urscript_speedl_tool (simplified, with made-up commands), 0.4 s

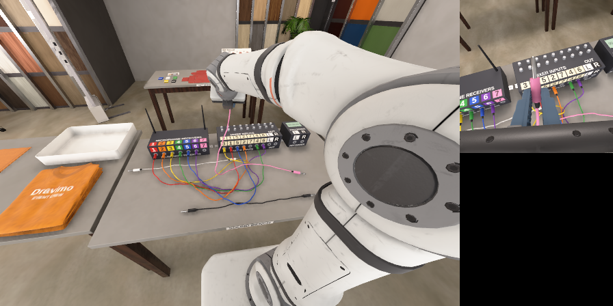R 2 265 572, 7 69 72, 100 -1 -9, 13. Base. Camera 1491, 0 68 74, 100 0 0

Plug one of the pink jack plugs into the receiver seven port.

speedl(in_tool([-0.158, -0.104, 0.146, 0.11, -0.37, -0.12]), a=5)
rq_move(255)
set_base([0.000, 0.000, 0.000])
